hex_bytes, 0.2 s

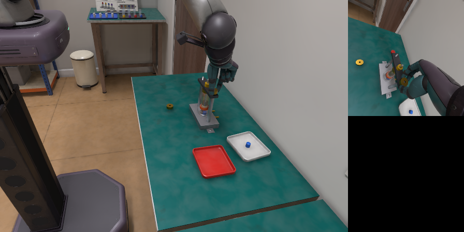R 144 336 611, 1 100 -1, 45 0 89, 18, tips 16 29 124, 24 62 126, 6 61 124, -10 41 58, -21 40 53. Base. Camera 485, 3 59 81, 100 -5 0

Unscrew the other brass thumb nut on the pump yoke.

8058007FE8008032BAF778008008008008008008008008008018077F27FE8057F3800800800
